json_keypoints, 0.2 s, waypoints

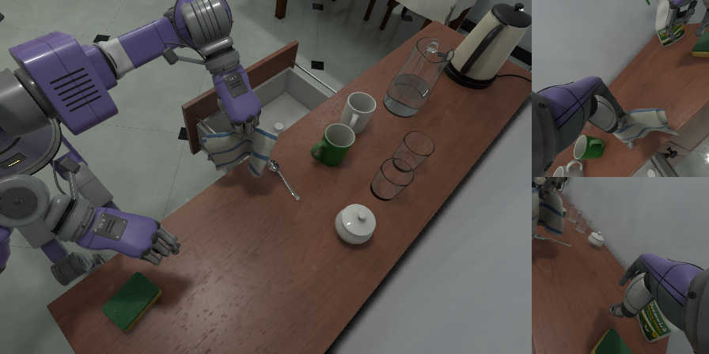R 495 125 981, 21 16 -96, 78 56 27, 27, tips 15 18 124, 15 76 125, 7 44 74, -10 40 66. L 421 386 1025, 6 10 -99, -98 22 -4, 0, tips 12 -35 124, 17 -49 125, 6 -45 63, -10 -43 56. Camera 728 101 1545, -32 41 -85, 70 71 8
{"right": {"points": [469.6, 105.7, 1096.2, 476.2, 112.0, 974.3, 513.3, 138.6, 986.8], "thumb": [15.0, 17.5, 124.2], "index": [15.1, 76.0, 125.3], "middle": [6.6, 43.7, 74.3], "ring": [-9.9, 40.0, 66.2]}, "left": {"points": [414.0, 374.4, 1144.2, 411.3, 388.2, 1024.6, 430.8, 383.8, 1025.3], "thumb": [12.2, -34.7, 124.5], "index": [17.1, -49.4, 125.0], "middle": [6.5, -45.0, 62.6], "ring": [-10.4, -42.9, 55.5]}}

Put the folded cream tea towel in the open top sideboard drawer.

{"right": {"points": [450.2, 128.9, 1124.7, 474.6, 116.4, 1005.5, 503.4, 152.3, 1017.0], "thumb": [15.1, 17.8, 124.2], "index": [15.1, 75.5, 125.3], "middle": [6.5, 43.5, 73.5], "ring": [-9.9, 40.2, 65.7]}, "left": {"points": [444.1, 349.3, 1148.7, 445.4, 363.3, 1029.1, 462.7, 353.2, 1029.8], "thumb": [16.9, -50.7, 119.0], "index": [19.9, -34.5, 118.7], "middle": [6.4, -44.3, 63.5], "ring": [-10.3, -42.1, 56.0]}}
